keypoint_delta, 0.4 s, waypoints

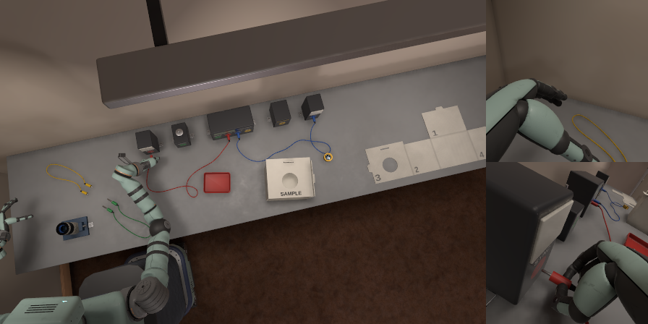R -435 1473 303, -8 93 37, 98 -1 22, 2, tips 15 28 90, 16 46 91, 5 38 52. L -910 1295 57, 52 62 59, 75 0 -66, 81, tips 13 10 103, 18 -89 104, 3 -89 105. Base. Camera 1510, 0 98 19, 100 0 0

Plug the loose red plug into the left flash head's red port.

R499499507504499502496499500t501513494i503488492m500500500
